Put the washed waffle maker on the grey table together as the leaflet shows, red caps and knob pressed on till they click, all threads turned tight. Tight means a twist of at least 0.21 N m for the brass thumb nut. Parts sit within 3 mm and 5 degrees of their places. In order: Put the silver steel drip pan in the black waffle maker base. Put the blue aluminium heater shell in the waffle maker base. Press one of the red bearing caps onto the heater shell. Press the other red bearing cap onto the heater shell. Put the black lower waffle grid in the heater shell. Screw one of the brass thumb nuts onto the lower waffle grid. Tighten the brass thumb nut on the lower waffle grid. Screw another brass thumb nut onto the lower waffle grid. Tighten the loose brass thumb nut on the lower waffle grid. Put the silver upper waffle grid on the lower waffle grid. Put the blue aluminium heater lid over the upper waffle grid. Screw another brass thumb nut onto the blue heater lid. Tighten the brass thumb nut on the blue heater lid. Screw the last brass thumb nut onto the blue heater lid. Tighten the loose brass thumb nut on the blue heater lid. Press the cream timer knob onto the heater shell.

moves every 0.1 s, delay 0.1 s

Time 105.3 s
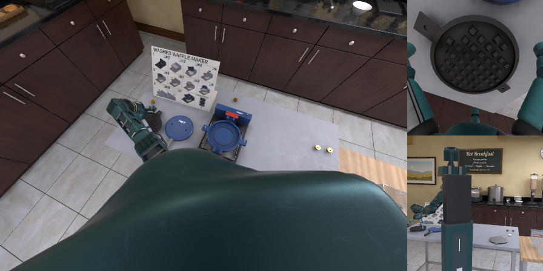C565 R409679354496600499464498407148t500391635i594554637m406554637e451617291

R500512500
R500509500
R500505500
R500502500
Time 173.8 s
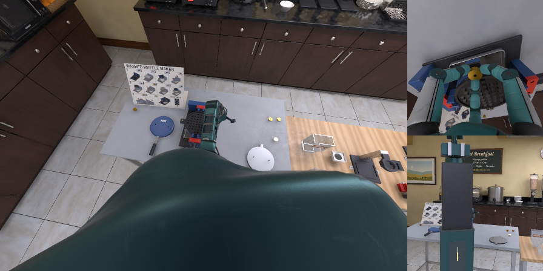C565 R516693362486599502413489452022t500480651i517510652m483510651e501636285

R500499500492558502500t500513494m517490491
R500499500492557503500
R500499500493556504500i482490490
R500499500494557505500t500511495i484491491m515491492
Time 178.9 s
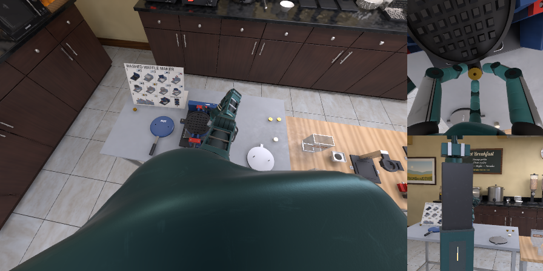C565 R516692362491599507575502566035t500475652i522513652m478513652e517613310

R500500500509445497500
R500500499508445497500
R500500500507445498500
R500500500506444498500
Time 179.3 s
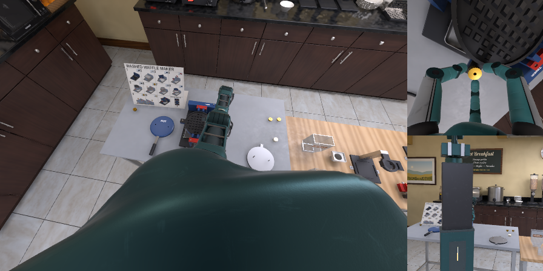C565 R516692362487599510504490599036t500473653i523513652m478513652e512610313

R500500501505444497500
R499501500505445496500
R499500501505445496500
R499501500506444495500
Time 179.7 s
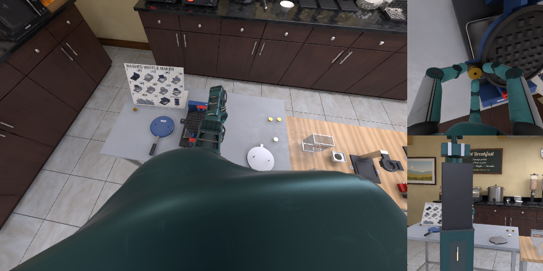C565 R516692362483598505430484570036t500473653i523513652m478513652e505617309

R499501500507444495500
R499502499507445496500
R500502499507449497500
R500501499505468498500
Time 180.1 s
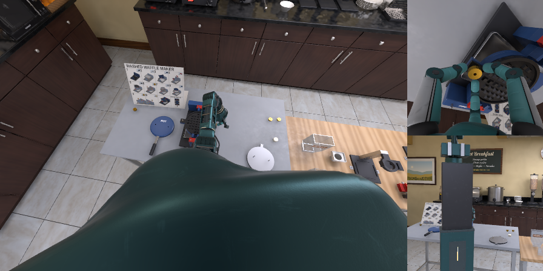C565 R516692363486599502401486496036t500473653i523513652m478513652e501629297

R500501500502488499500
R500501501501498500500
hold
hold
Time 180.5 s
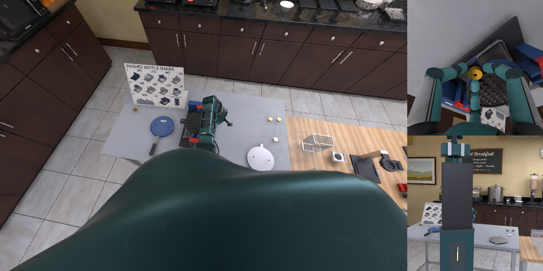C565 R516693363487599503404488476036t500474653i523513652m478513652e500632291

Rt500504499i498499500m502499500
Rt500506499i496498500m503498500
Rt500506500
Rt500504500i496498500m504498500
Ri496498500m504498500
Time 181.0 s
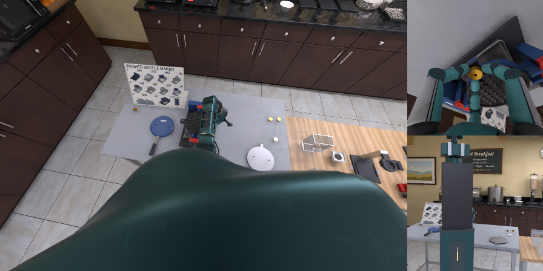C565 R516693363487599503404488476029t500478652i520512652m480512652e500632291

R499500500499504501500t500499500i496498500
R499500500497521502500t500501500i499499500m501500500
R500500500494540502500t500510496i490494495m510494495
R500500500493550502500t500519491i481489488m519489488
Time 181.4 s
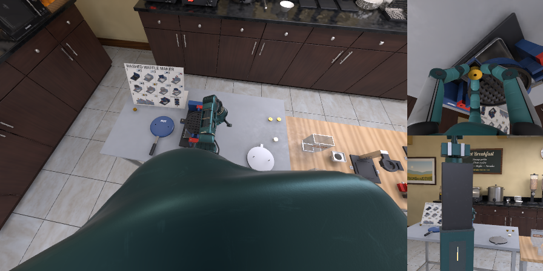C565 R516693363486599503402486489026t500478653i518510653m482510653e500631294

R500500500493553503500t500523488i475485483m525485483
R500499500494553504500i476486484m524486484
R500499500495553504500t500521489m523486485
R500499499495553504500m522486486
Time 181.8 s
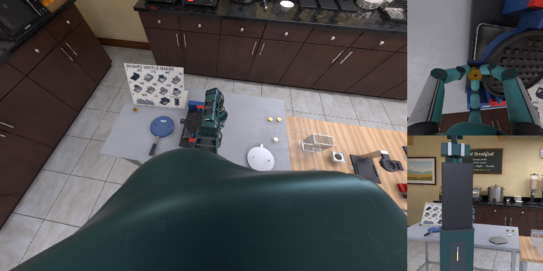C565 R516693362484599505422485560021t500481652i516509652m484509651e503621306

R499499500495553504500m523486486
R499499500495553503500
R499499500494553502500
R499499500493552502500
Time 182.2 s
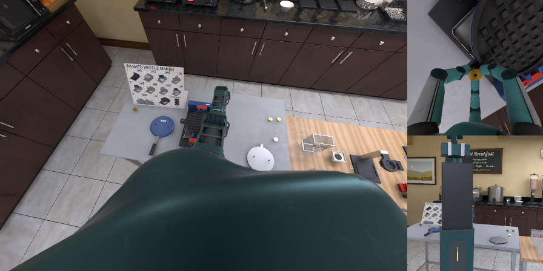C565 R516693362486599510487488599021t500481652i516509651m484509651e509611313

R499499500493553503500
R499499500492553503500
R500499501492551504500
R500499500492545504500i477486485m522486486
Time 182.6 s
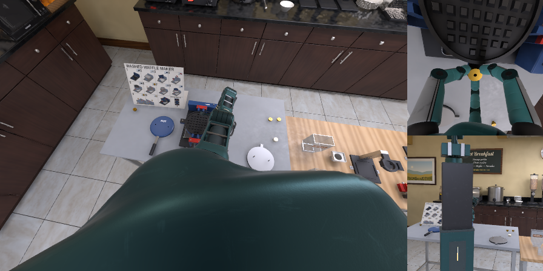C565 R516693362491599508560499580021t500481652i516509651m484509651e515609314

R500499500494540504500
R500499500495537504500i477486485m522486486
R500499501495537504500i477485484m522486486
R500500501495537504500i476485484m521486487
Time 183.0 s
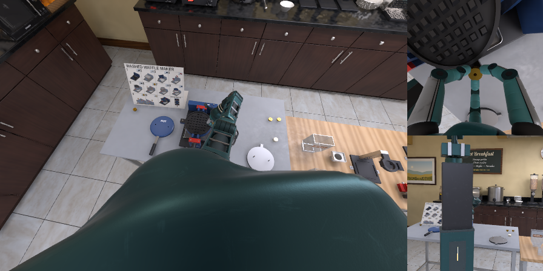C565 R516693362490599503595509531021t500482652i517510652m485509651e517617307

R500500501496537503500i476485484m522486486
R500500501496538502500i477485485m522486486
R500500500496536502500i477485485m523485485
R500500500497528502500i477485485m523485485
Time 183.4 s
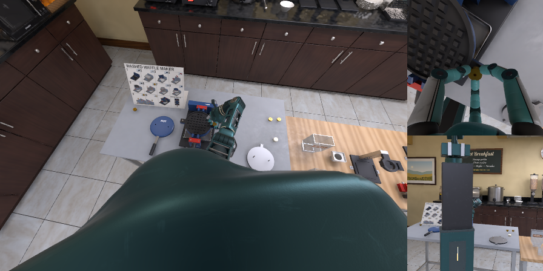C565 R516693363488599502596513477021t500481652i516509651m483510651e516626297

R500500500498519501500i477485485m523485485
R500500500498514501500i477485485m523485485
R500500500498513501500i477485485m523485485
R500500500499513501500i477485485m523485484
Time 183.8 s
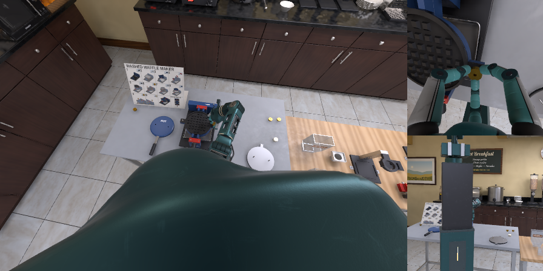C565 R516693363487599502584513448021t500481652i516509651m483510651e514630291

R499500500499513500500i478485485m523485484
R499500500498513500500i478485485m523485484
R500500500498513501500i477485485m523484484
R500500499498513501500i477485485m524484484
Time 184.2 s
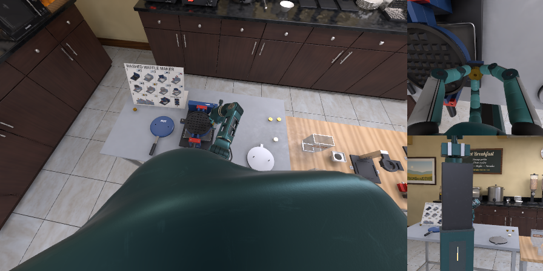C565 R516693363487599503574512434022t500482652i517510651m483510652e512633288

R500500498498513500500t500518490i477485485m525483483
R500500498498513500500i477485486m525483484
R500500498498515501500i477485486m525483484
R500501498497523501500i477486485m525483483
